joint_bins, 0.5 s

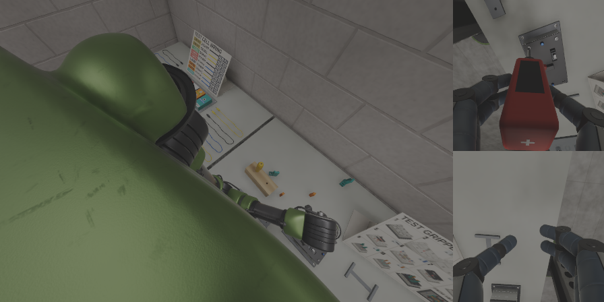R joints 78 19 94 42 -106 107, 250 -690 179, 0 0 -100, -99 -17 0, 30, tips 0 -24 146, 12 23 146, -12 23 146. L joints -65 6 118 -17 -86 -140, 286 -201 223, -9 -19 -98, 91 -42 0, 36, tips 0 26 144, 12 -27 146, -12 -26 146. Torso joints 724. Base. Camera 72 43 888, 29 33 -90, 75 -66 0

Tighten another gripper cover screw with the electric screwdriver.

128 128 128 128 128 128 62 128 128 128 128 128 128 128 128 128 127 133 132 126 119 126 42 128 128 128 128 128 128 128 128 128 128 128 128 128
